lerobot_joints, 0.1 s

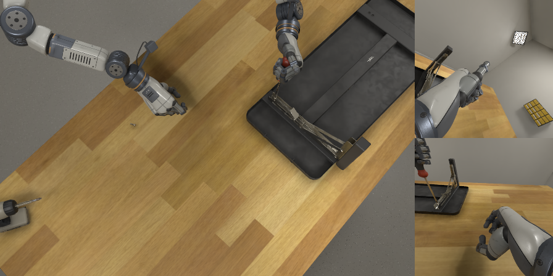R joints 79 1 -107 75 -129 25 -94, 449 224 101, -19 52 -83, 90 44 7, 9, tips 18 30 106, 18 64 108, 6 43 74, -10 40 66, -22 39 59. L joints 39 95 -75 81 57 43 124, 470 464 265, 67 -74 -2, -74 -67 -2, 0, tips 66 -95 80, 22 -36 65, 5 -33 66, -12 -32 67, -28 -38 70. Torso joints 689. Camera 956 315 1205, -33 -2 -94, 4 100 -3
{"right_j1.pos": 79.4, "right_j2.pos": 0.7, "right_j3.pos": -106.6, "right_j4.pos": 75.2, "right_j5.pos": -129.2, "right_j6.pos": 24.5, "right_j7.pos": -94.2, "right_grip.pos": 9, "right_thumb_x.pos": 17.8, "right_thumb_y.pos": 29.5, "right_thumb_z.pos": 106.5, "right_index_x.pos": 17.9, "right_index_y.pos": 64.0, "right_index_z.pos": 107.9, "right_middle_x.pos": 6.2, "right_middle_y.pos": 43.3, "right_middle_z.pos": 73.9, "right_ring_x.pos": -9.7, "right_ring_y.pos": 39.8, "right_ring_z.pos": 65.6, "right_little_x.pos": -21.5, "right_little_y.pos": 39.5, "right_little_z.pos": 59.1, "left_j1.pos": 39.1, "left_j2.pos": 95.2, "left_j3.pos": -74.9, "left_j4.pos": 80.9, "left_j5.pos": 57.2, "left_j6.pos": 42.7, "left_j7.pos": 123.6, "left_grip.pos": 0, "left_thumb_x.pos": 66.0, "left_thumb_y.pos": -95.1, "left_thumb_z.pos": 79.8, "left_index_x.pos": 21.8, "left_index_y.pos": -35.9, "left_index_z.pos": 65.1, "left_middle_x.pos": 5.0, "left_middle_y.pos": -33.0, "left_middle_z.pos": 66.4, "left_ring_x.pos": -11.7, "left_ring_y.pos": -32.0, "left_ring_z.pos": 66.5, "left_little_x.pos": -27.6, "left_little_y.pos": -38.1, "left_little_z.pos": 70.2, "t1.pos": 688.6}

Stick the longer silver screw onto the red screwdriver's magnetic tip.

{"right_j1.pos": 79.4, "right_j2.pos": 0.8, "right_j3.pos": -106.6, "right_j4.pos": 75.2, "right_j5.pos": -129.2, "right_j6.pos": 24.5, "right_j7.pos": -94.2, "right_grip.pos": 10, "right_thumb_x.pos": 17.8, "right_thumb_y.pos": 29.5, "right_thumb_z.pos": 106.9, "right_index_x.pos": 18.1, "right_index_y.pos": 64.2, "right_index_z.pos": 107.9, "right_middle_x.pos": 6.2, "right_middle_y.pos": 43.2, "right_middle_z.pos": 73.3, "right_ring_x.pos": -9.8, "right_ring_y.pos": 39.8, "right_ring_z.pos": 65.6, "right_little_x.pos": -21.1, "right_little_y.pos": 39.5, "right_little_z.pos": 59.0, "left_j1.pos": 39.1, "left_j2.pos": 95.1, "left_j3.pos": -74.9, "left_j4.pos": 80.8, "left_j5.pos": 57.3, "left_j6.pos": 42.8, "left_j7.pos": 123.4, "left_grip.pos": 0, "left_thumb_x.pos": 64.1, "left_thumb_y.pos": -96.0, "left_thumb_z.pos": 80.1, "left_index_x.pos": 21.9, "left_index_y.pos": -39.1, "left_index_z.pos": 59.4, "left_middle_x.pos": 5.2, "left_middle_y.pos": -37.0, "left_middle_z.pos": 60.5, "left_ring_x.pos": -10.9, "left_ring_y.pos": -33.5, "left_ring_z.pos": 62.0, "left_little_x.pos": -27.7, "left_little_y.pos": -38.3, "left_little_z.pos": 68.6, "t1.pos": 688.7}
